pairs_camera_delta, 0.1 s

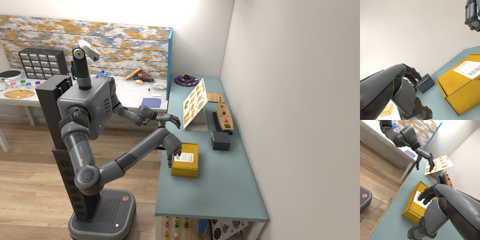R -43 207 1124, -6 82 56, 17 -55 82, 73, tips 16 2 124, 28 91 125, 6 91 125, -17 91 121. L -48 58 1396, 50 74 44, -86 38 34, 73, tips 16 -2 123, 28 -91 124, 6 -91 124, -17 -91 121. Base. Camera 1838, 7 -83 -56

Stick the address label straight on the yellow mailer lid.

R: position x=-6 y=+3 z=-27 rotation rx=-0.1 ry=-0.3 rz=+0.3 grip=+1 thumb thumb_x=+0 thumb_y=+0 thumb_z=+0 index index_x=+1 index_y=+0 index_z=+0 middle middle_x=+0 middle_y=+0 middle_z=+0 ring ring_x=+0 ring_y=-1 ring_z=+0 | L: position x=+0 y=+0 z=+0 rotation rx=+0.0 ry=+0.0 rz=+0.0 grip=+1 thumb thumb_x=+0 thumb_y=+0 thumb_z=+0 index index_x=+0 index_y=+0 index_z=+0 middle middle_x=+0 middle_y=+0 middle_z=+0 ring ring_x=+0 ring_y=+0 ring_z=+0 | base forward=+0 left=+0 turn_left=+0.0
